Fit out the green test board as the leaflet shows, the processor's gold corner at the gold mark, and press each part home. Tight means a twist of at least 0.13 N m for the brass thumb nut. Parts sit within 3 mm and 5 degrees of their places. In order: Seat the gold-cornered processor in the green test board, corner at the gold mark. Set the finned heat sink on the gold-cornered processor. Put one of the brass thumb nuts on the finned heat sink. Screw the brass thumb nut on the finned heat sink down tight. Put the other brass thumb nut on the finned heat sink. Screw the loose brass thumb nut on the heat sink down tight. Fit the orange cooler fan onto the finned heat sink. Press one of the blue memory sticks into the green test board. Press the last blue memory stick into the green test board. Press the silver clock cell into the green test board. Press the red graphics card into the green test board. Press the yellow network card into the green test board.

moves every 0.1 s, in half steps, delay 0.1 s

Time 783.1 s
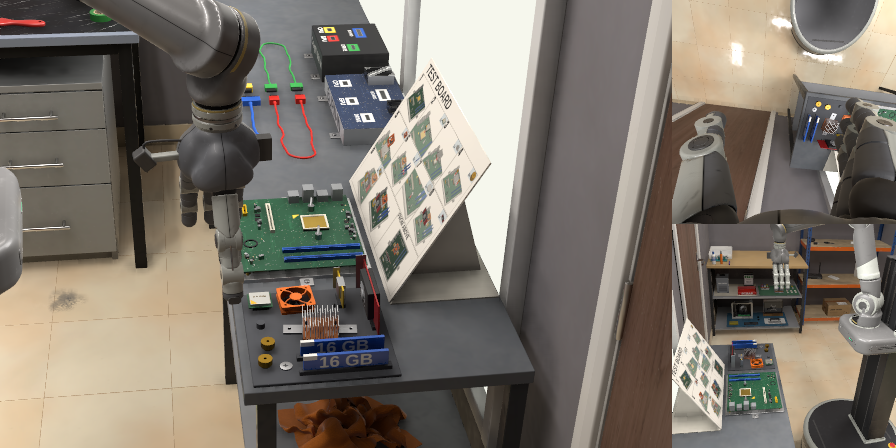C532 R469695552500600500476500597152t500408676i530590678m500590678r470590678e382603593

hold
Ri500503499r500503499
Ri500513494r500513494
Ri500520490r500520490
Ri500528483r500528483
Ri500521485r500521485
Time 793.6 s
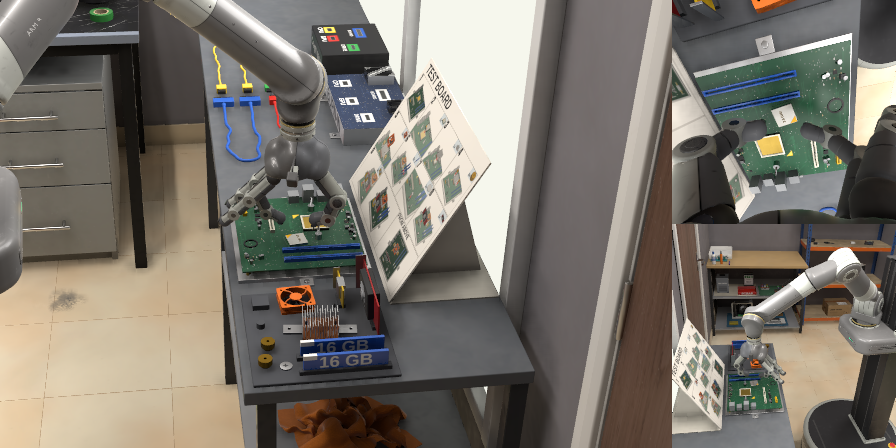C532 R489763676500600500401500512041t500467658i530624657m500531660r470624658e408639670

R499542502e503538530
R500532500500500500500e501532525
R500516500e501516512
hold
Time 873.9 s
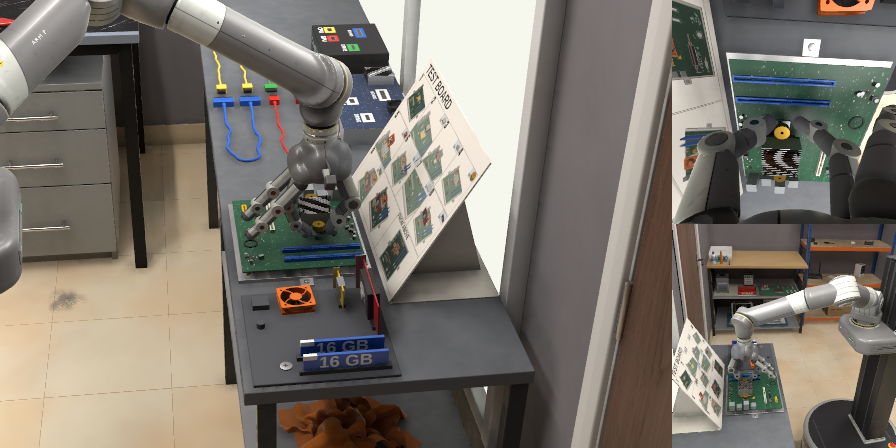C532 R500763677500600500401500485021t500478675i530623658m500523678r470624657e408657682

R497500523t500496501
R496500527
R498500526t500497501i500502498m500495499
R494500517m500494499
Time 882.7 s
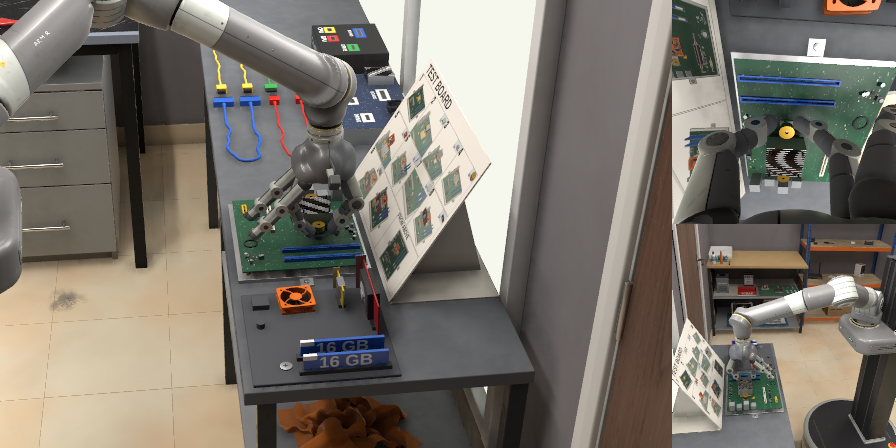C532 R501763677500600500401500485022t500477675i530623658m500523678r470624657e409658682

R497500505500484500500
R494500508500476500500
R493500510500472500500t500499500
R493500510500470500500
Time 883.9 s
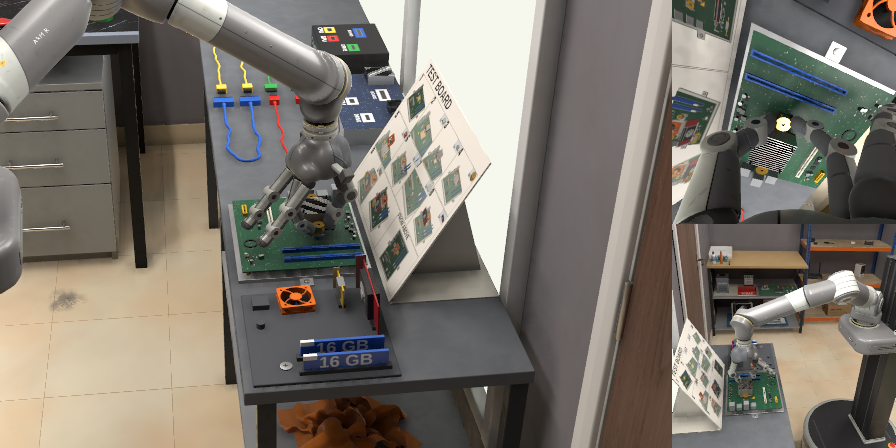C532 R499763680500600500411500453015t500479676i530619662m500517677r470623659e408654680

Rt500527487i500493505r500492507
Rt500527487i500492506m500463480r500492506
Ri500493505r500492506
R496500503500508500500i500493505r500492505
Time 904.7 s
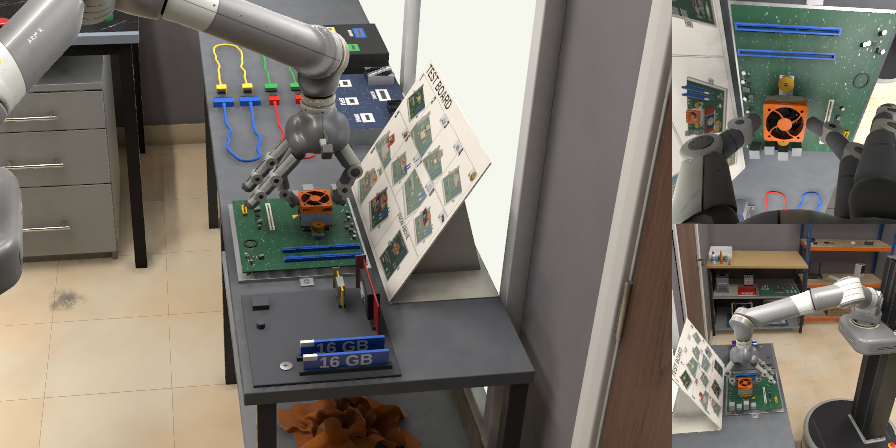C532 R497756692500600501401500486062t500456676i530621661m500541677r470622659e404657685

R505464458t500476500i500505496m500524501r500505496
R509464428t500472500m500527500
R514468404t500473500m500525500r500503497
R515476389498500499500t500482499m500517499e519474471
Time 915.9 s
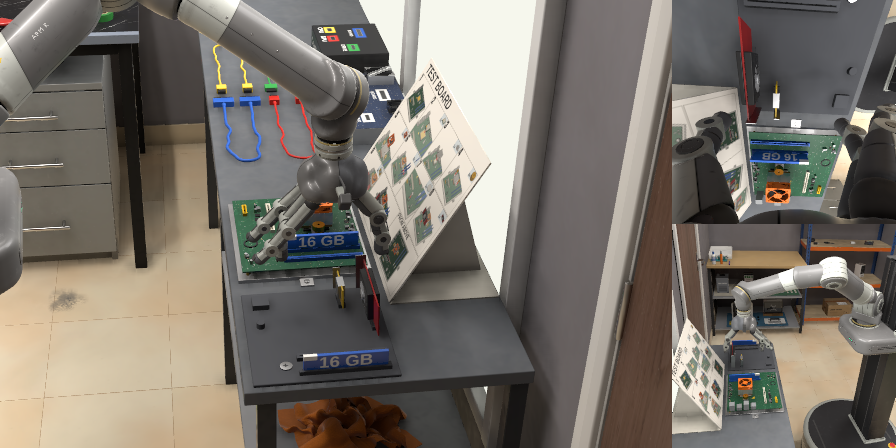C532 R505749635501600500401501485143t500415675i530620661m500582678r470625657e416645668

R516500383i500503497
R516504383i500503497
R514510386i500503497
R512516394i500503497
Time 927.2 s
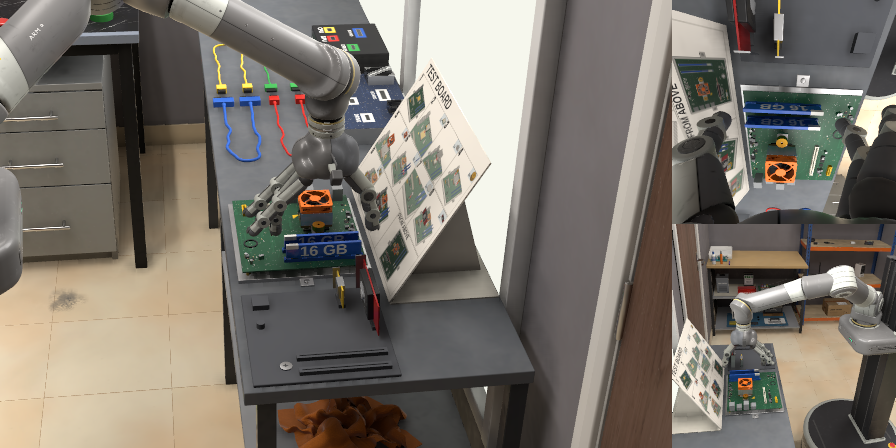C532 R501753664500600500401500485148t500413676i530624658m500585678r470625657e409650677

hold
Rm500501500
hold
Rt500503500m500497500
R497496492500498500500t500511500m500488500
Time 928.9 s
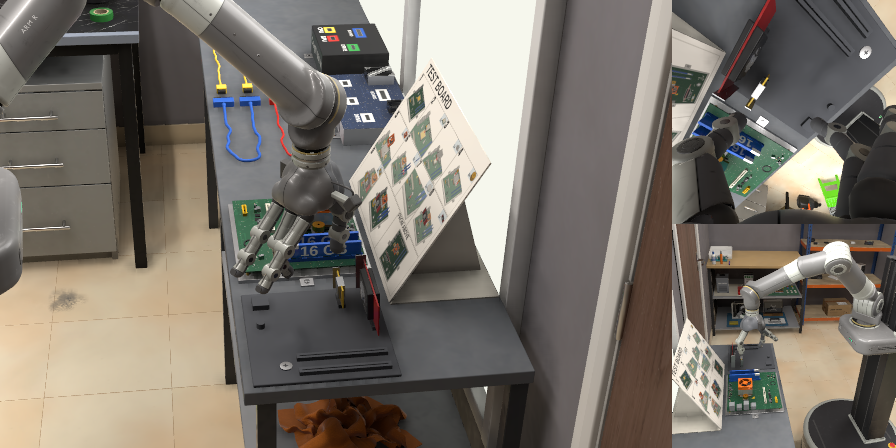C532 R495751630500600500435500424080t500439676i530624657m500543673r470625657e414632657

R489504445500456500500t500510500m500489487
R489506445500456500500t500510500m500490493
R489506445500456500500t500511493m500490498
R489508445500456500500t500512488m500489499
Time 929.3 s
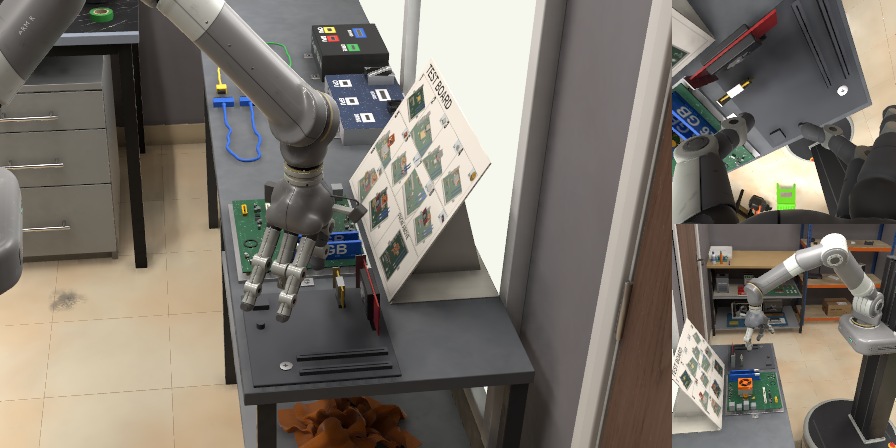C532 R493752618500600500465500406054t500451675i530624657m500529661r470625657e416628647

R491508446500456500500t500511484m500494499
R489510445500456500500t500512487m500496500
R489514445498454499500t500510492m500498500
R489520441500458500500t500508497
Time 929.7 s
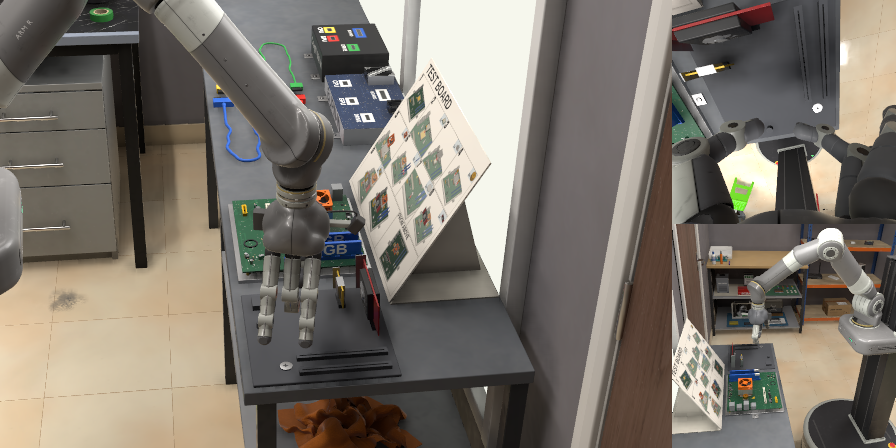C532 R490755606501600500500500400032t500466658i530624657m500522660r470625657e418625637

R488524438500462500500t500506500
R489530445500472500500t500505501
R490532457500482500500t500503501m500499500
R494530472500490500500t500506498i500497503m500491496r500498502
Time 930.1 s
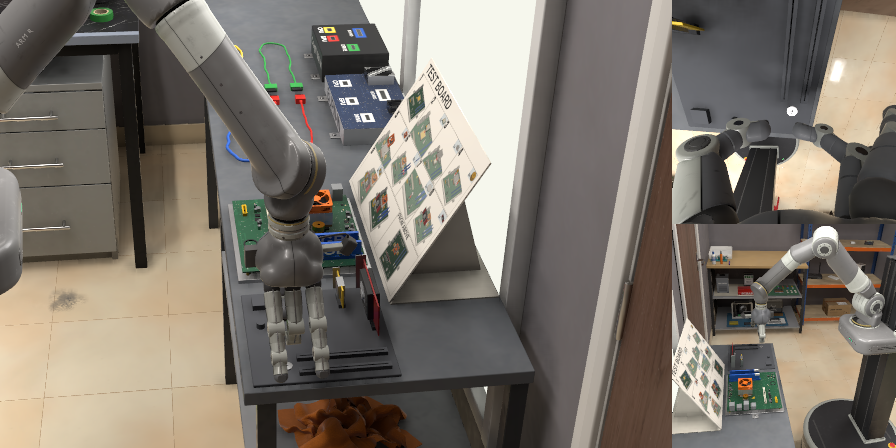C532 R488761594500600500522500403025t500472658i530624657m500521660r470625657e423626628

R498528486t500505500i500501500m500500501r500500499
R500518496498500499500t500506497i500497503m500492496r500498501
Rt500502501i500501499m500504502r500502498
Rr500503497
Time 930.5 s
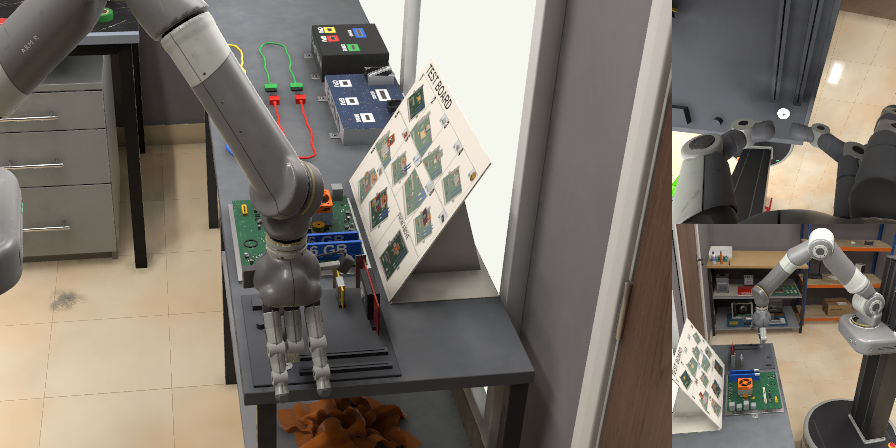C532 R488765592500600500524500403014t500478657i530623659m500515658r470619662e425628627

Rr500503497
R500500500r500505496
R498516499r500503497
R498536499
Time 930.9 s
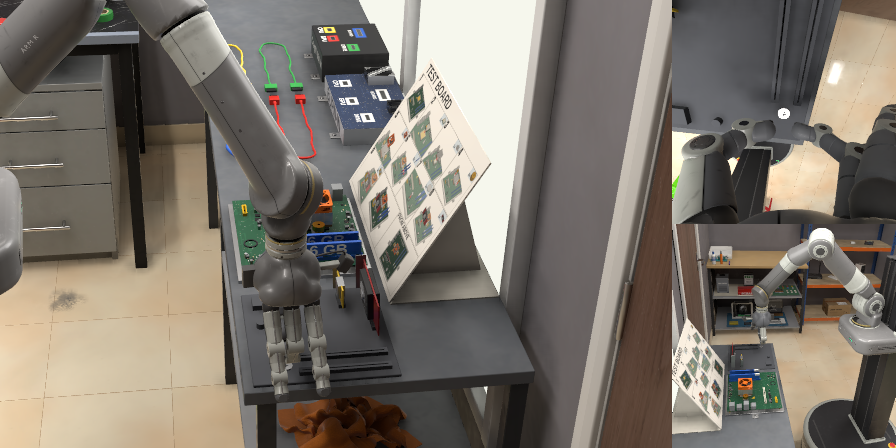C532 R488767592501600500524500403019t500477658i530623659m500520660r470621661e426629627

R501546498r500505496
R500540500r500505496
R498526499500500500500
Rr500503497
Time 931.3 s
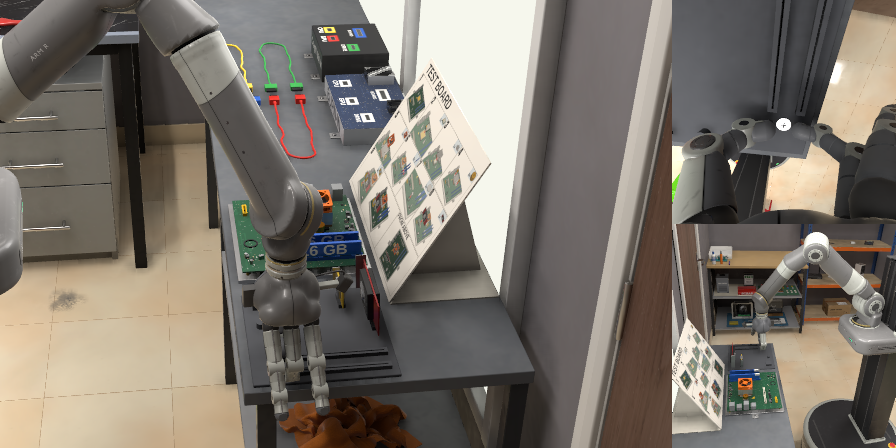C532 R488775592500600500524500403019t500477658i530623659m500520660r470623658e430633627

hold
Rt500503500m500498500
Rt500505500m500495500
hold
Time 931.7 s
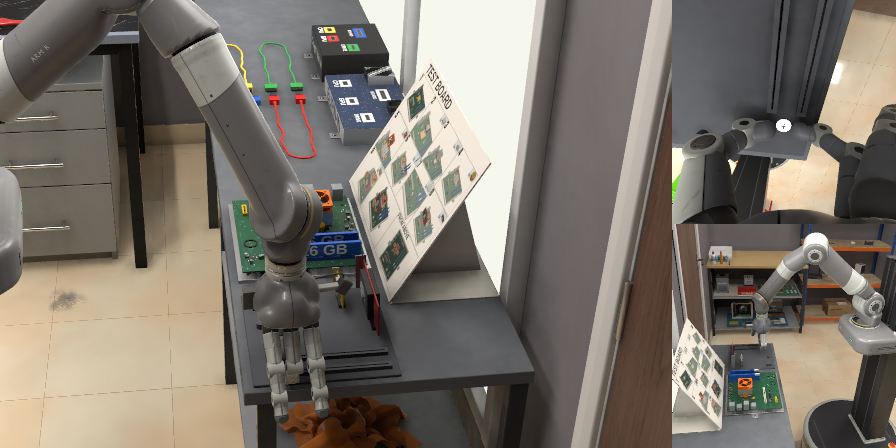C532 R488775592500600500524500403016t500479658i530623659m500518660r470624657e430633626

Rt500504500m500495500
Rt500499500m500499500
Rt500500499i500500499m500497498r500497502
Ri500498502r500493506
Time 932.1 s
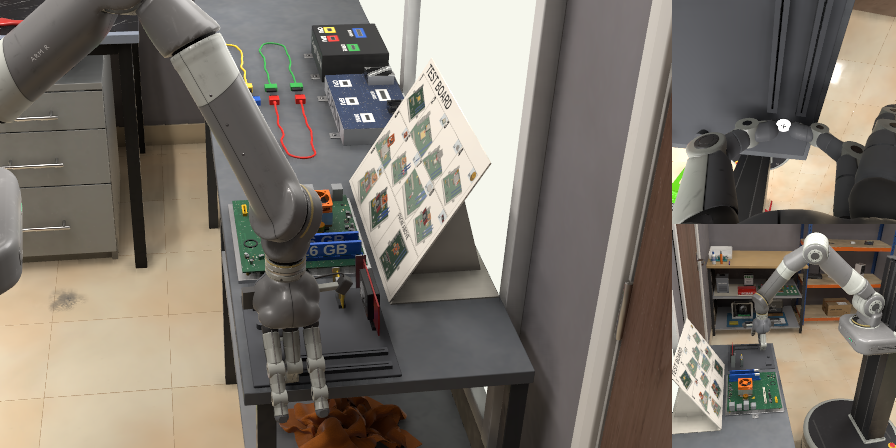C532 R488775592500600500524500403012t500480658i530622659m500516660r470624658e430633627

Rt500502499i500497503m500496499r500493506
Ri500498501m500497499r500494505
Ri500498501r500493505
Ri500498502r500494504
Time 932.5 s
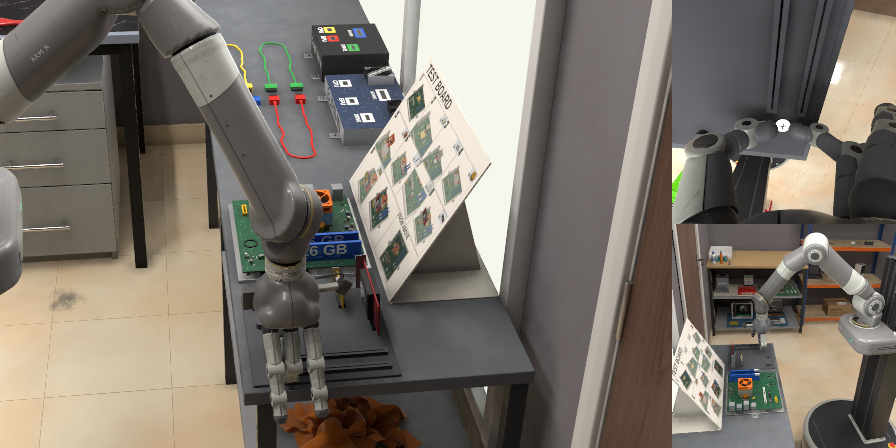C532 R488775592500600500524500403012t500480658i530617663m500516660r470616664e430633626

Ri500494504
hold
Ri500497502r500498501
R499502502i500498501
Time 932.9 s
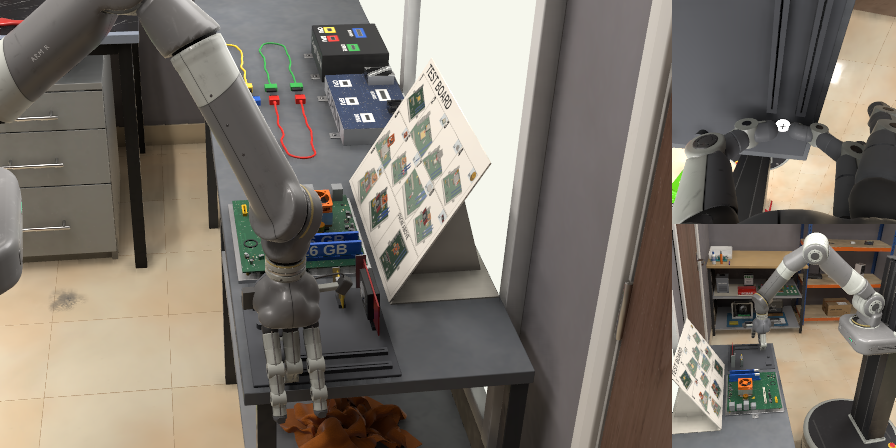C532 R488775592500600500524500403012t500480658i530612667m500516660r470611667e430633627

hold
hold
hold
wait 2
R500500500
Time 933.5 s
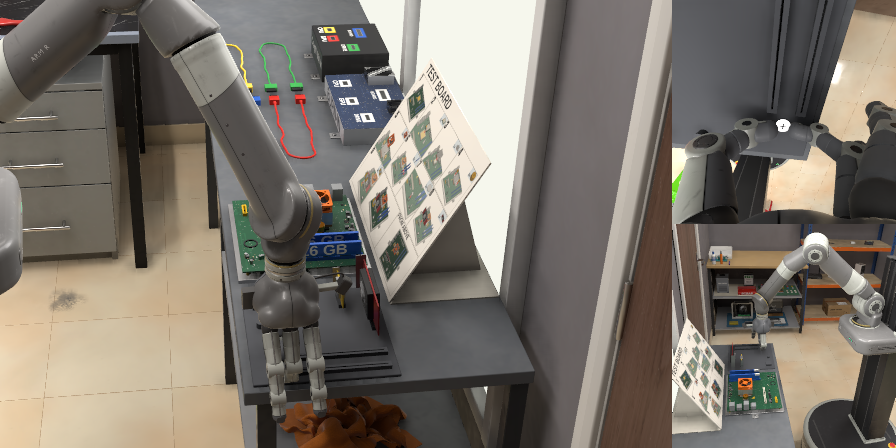C532 R488775592500600500524500403012t500481658i530610668m500516660r470610668e430633627

R500496500
R500490500
R500484500
R500472504500502500500
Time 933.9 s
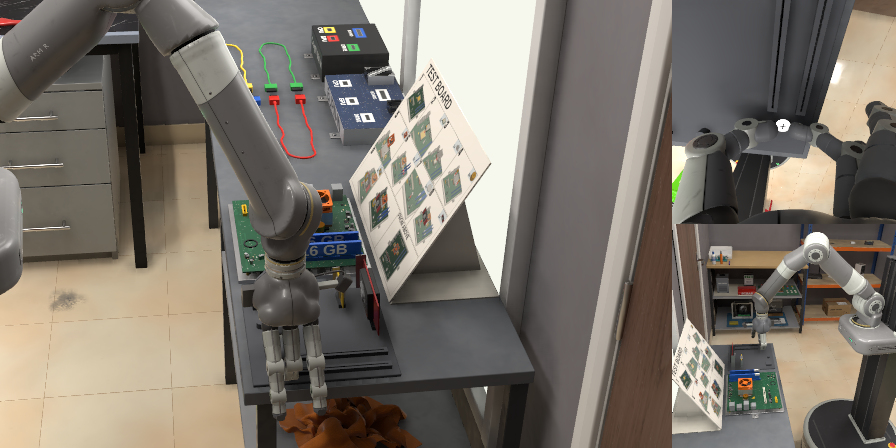C532 R487774592500600500524500403012t500481658i530610668m500516660r470610668e430632627

R496458516500506500500
R489444544500516500500
R484438572501530503500
R481448593501548503500
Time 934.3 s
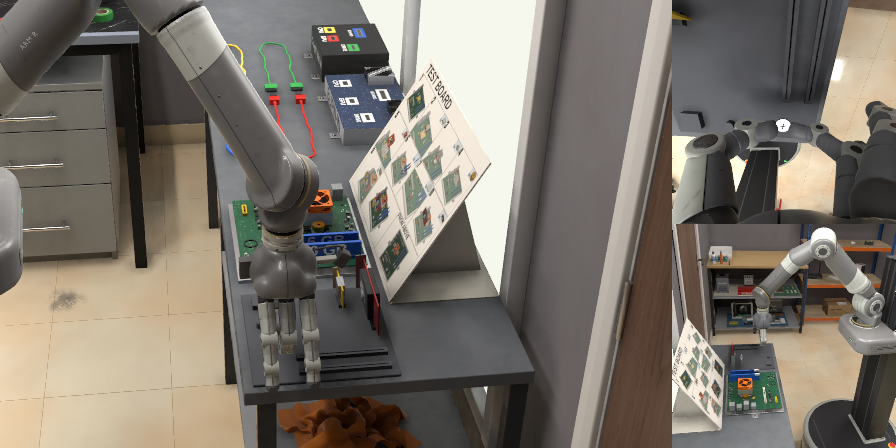C532 R485762601500600500511500401012t500481658i530610668m500516660r470610668e420625633

R478462603499562502500
R476474607499568502500e445498584
R476482607500570500500
R476492607500570500500
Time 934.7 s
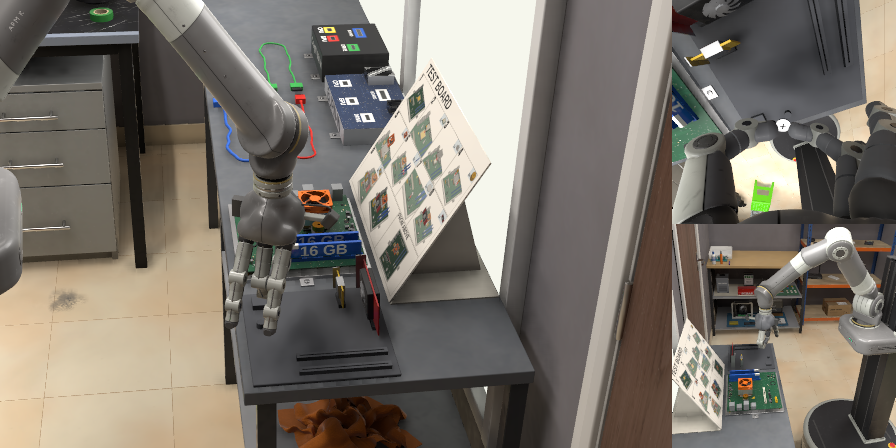C532 R480755624500600500461500408012t500481658i530610668m500516660r470610668e408624650

R476496607500570500500
R476502607502570501500
R476508607502570501500
R477514605500570500500
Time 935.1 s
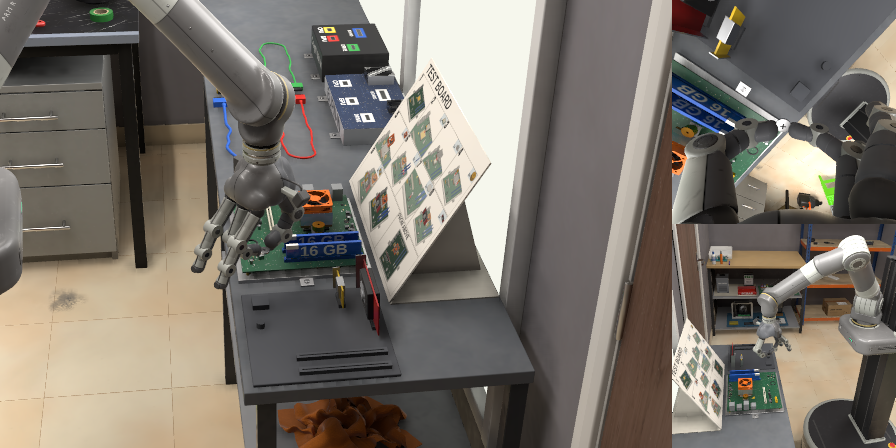C532 R475755648500600500419500442012t500481658i530610668m500516660r470610668e396629667

R476522607500566500500
R476536602500554500500
R480548590502540501500
R486550560502522501500
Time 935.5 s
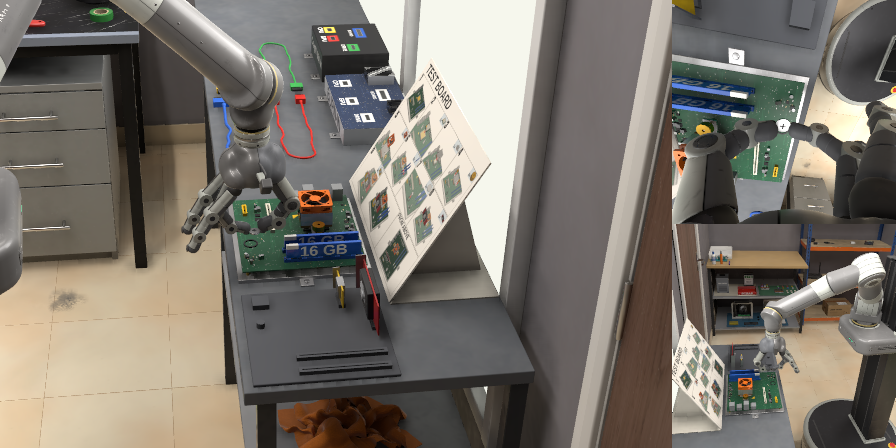C532 R470763671500600500402500481012t500481658i530610668m500516660r470610668e387641682

R492546530500508500500
R497528510
hold
hold
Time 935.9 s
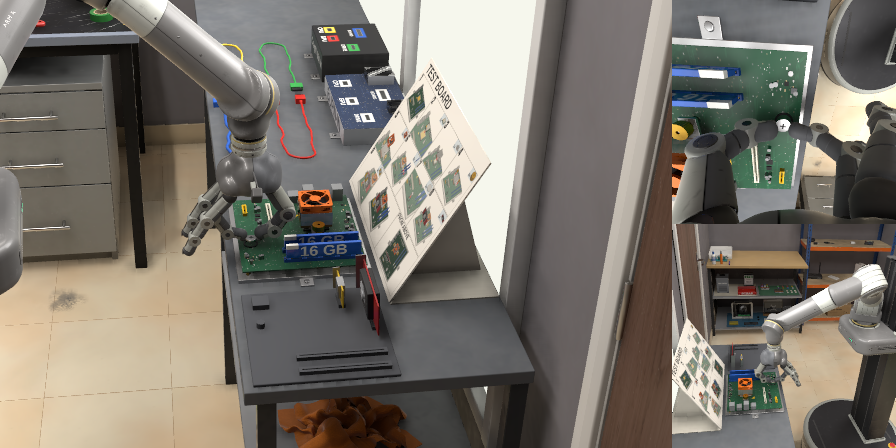C532 R469769675500600500401500485012t500481658i530610668m500516660r470610668e387646686

hold
R498502499
R498504499502500501500
R498506499
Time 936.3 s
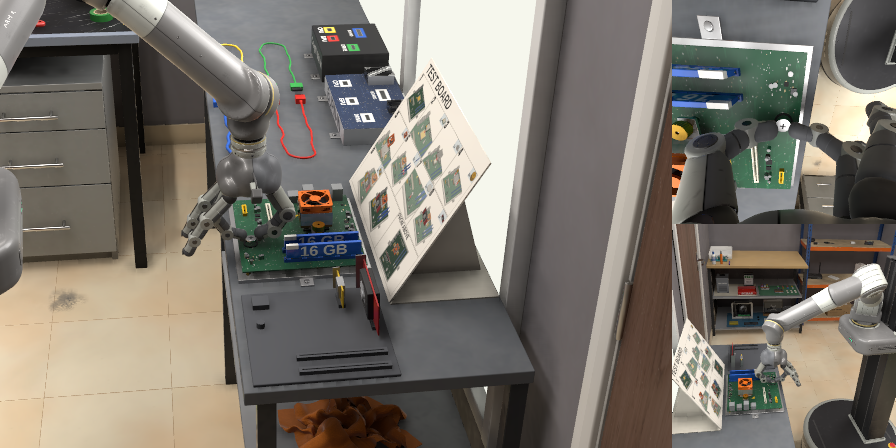C532 R468769675500600500401500484012t500481658i530610668m500516660r470610668e387645685

R501506498
R500506500
R500504500t500501499m500498499
Rt500501500m500499500
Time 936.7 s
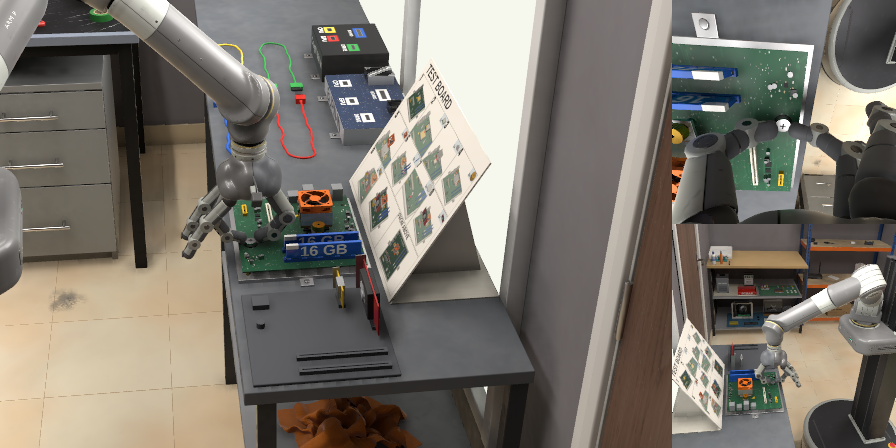C532 R468771675500600501401500484012t500481658i530610668m500516660r470610668e388646686

Rt500499500m500501500
Rt500498500m500502500
Rt500497500m500503500
Rt500499500i500505497r500505497
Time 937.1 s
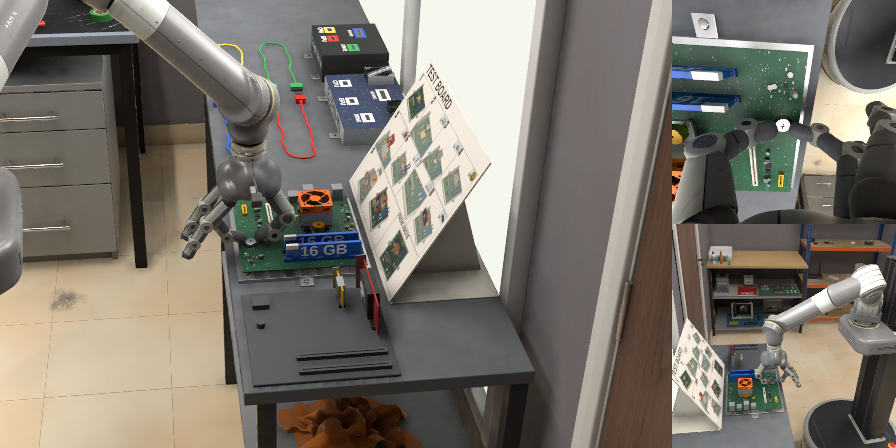C532 R468771675500600501401500484015t500479658i530610668m500517660r470610668e388646686

Ri500510493r500509494
R500496500i500511492r500510493
R500490500t500505500i500510492m500496500r500510492
Rt500506500i500506495m500495500
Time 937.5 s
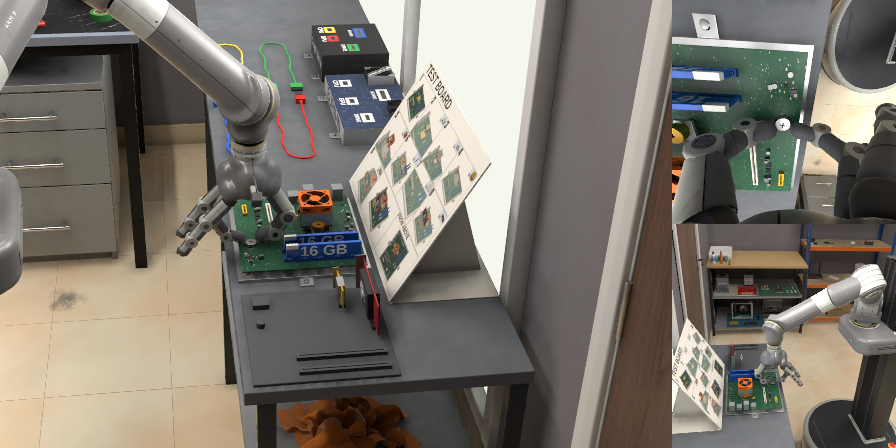C532 R468770675500600501401500485015t500479658i530622659m500518660r470621660e387645685

Rm500495500
Rt500500499m500499499
Rt500501499i500498502m500497498r500496503
Rt500499500i500500499m500499500r500501500
Rt500501500i500498502m500497500r500497503
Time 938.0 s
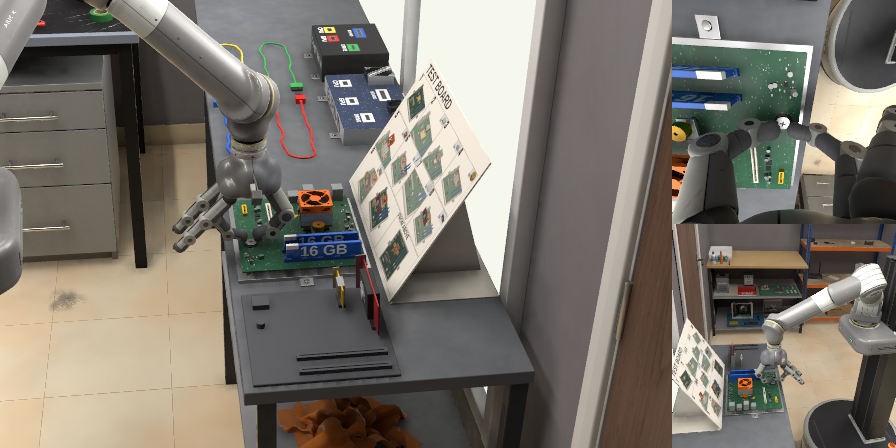C532 R468769675500600501401500485006t500483657i530624658m500513659r470622659e387645685

Ri500496503m500498500r500495504
Rt500502500i500503497m500500501r500502499
R500502500i500502498m500498499r500501499
R500506500i500504496m500501500r500505496
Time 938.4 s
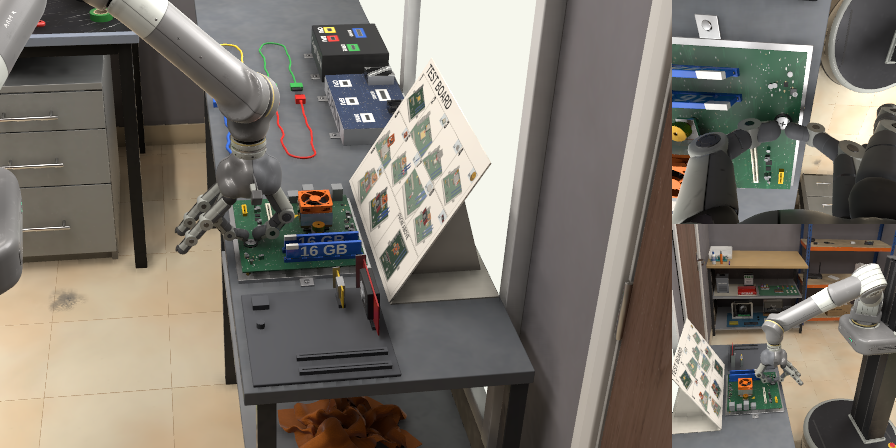C532 R468769675500600501401500484004t500484657i530622659m500512660r470621660e387645685

R499512497m500501500
R499514497
R499514497t500500501m500501501
R498518495
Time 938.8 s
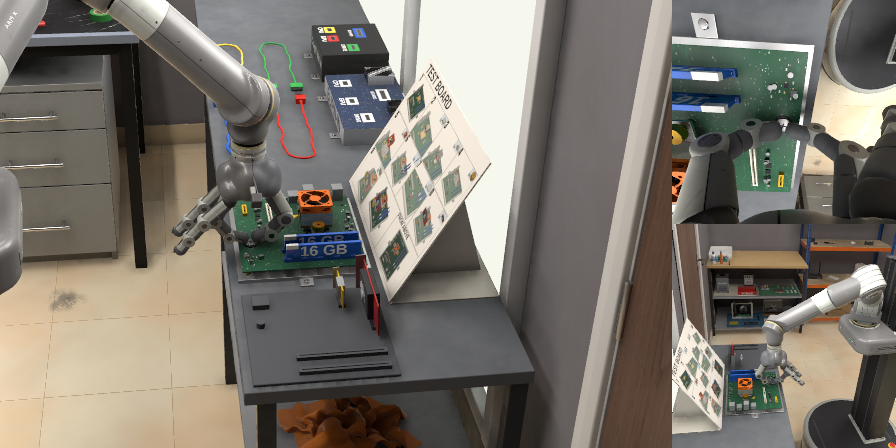C532 R468771675500600501401500484003t500485657i530624657m500512659r470625657e388646686

R498516495500500500500t500500501i500499501m500499501r500499501
R498516495t500500501i500496503m500498501r500496503
Ri500495504r500495505
Ri500495504r500495504
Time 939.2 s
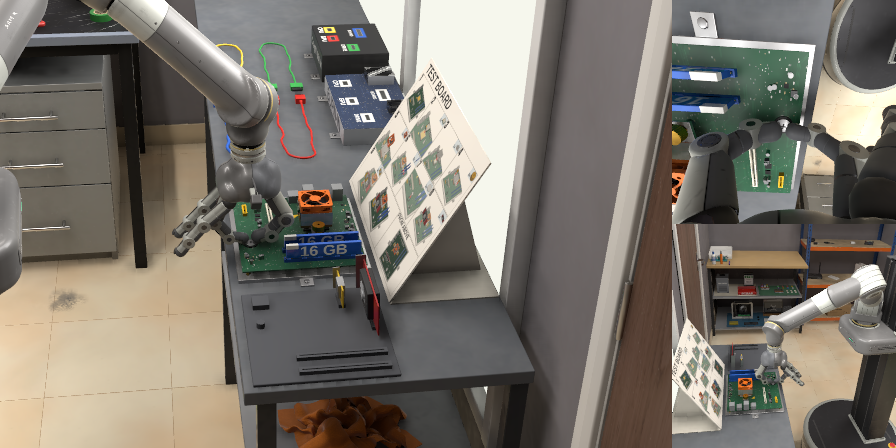C532 R468771675500600501401501484003t500485656i530623658m500512658r470623658e388646686

R498514495i500497503m500499501r500494504
R499504497t500499501i500500501m500500501r500498502
R500490500t500497502i500503498m500503502r500504497
R500468500t500496502i500505496m500505502r500507494
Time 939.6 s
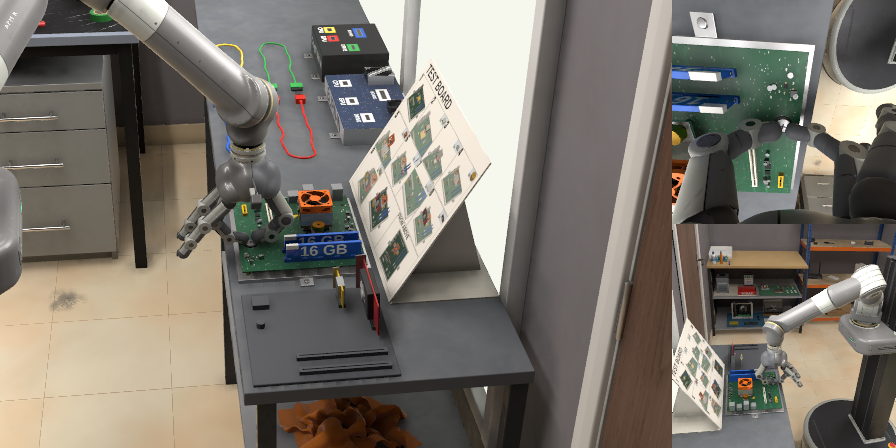C532 R468771675500600501401500484003t500485656i530619661m500512658r470617663e388646686

R500446500r500505495
R500442500r500505496
R502450501i500501499r500503497
R500470500
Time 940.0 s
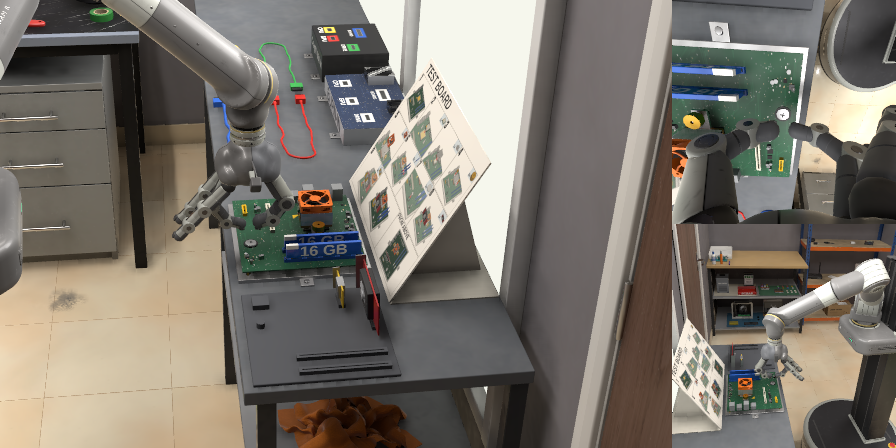C532 R468760675500600501401500484011t500482658i530624657m500516660r470621661e384639682

R500490500r500505496
Rr500505496
hold
Rr500504497
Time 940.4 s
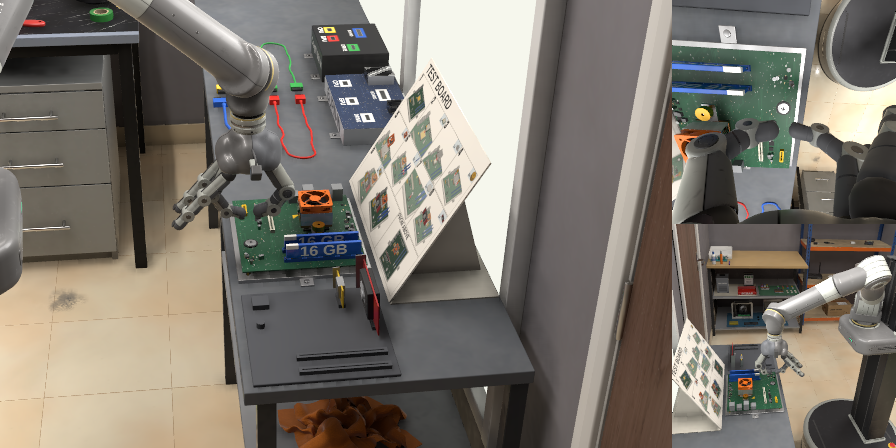C532 R468758675500600501401500484011t500481658i530624657m500516660r470622660e383639682

Rt500492509m500509508
Rt500469520m500531519r500501499
Rt500445520m500551519
Rt500439510m500557510
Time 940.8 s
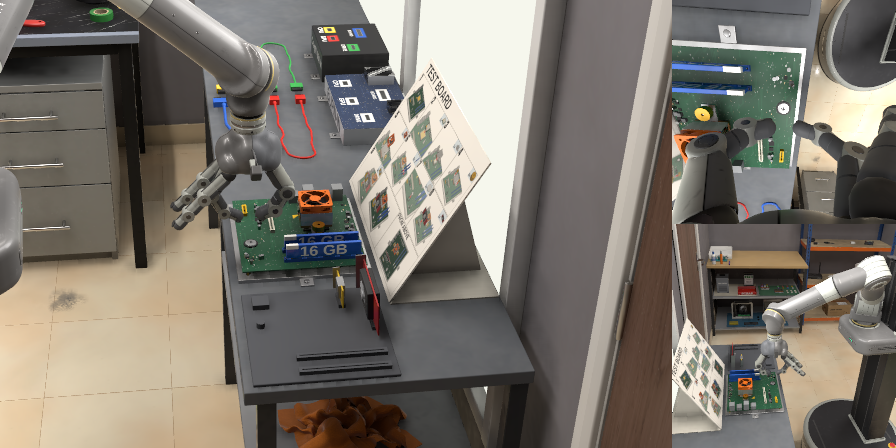C532 R468758675500600501401500484047t500465672i530625657m500536675r470624657e383639682

Rt500453500m500540501
Rt500473495m500525496
hold
hold
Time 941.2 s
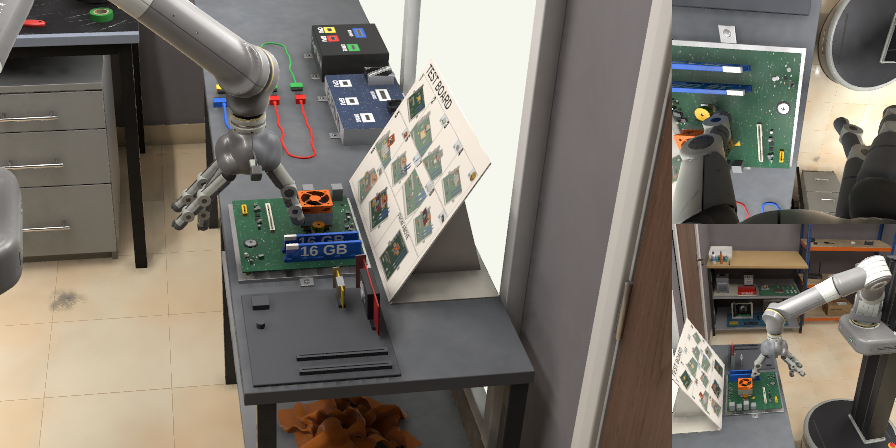C532 R468758675500600501401500484152t500410677i530625657m500587679r470624658e383639682

R501488498t500502499m500497499r500501499
R505478494t500511499m500488500
R519478480m500488500
R537486467t500511500m500488500
